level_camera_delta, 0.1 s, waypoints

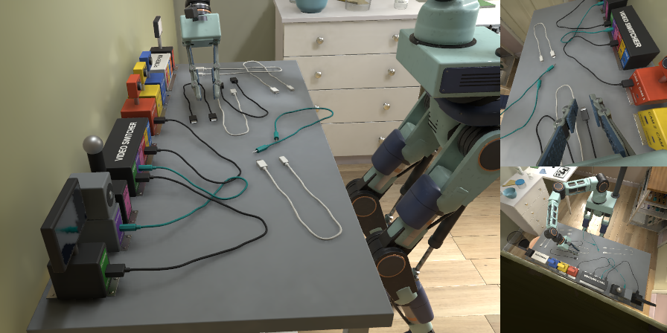R -115 430 1080, 10 82 -57, -99 0 -17, 30. Base. Camera 1313, -1 51 86, 100 2 0

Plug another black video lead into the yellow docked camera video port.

R506520530500495500500 B500500500
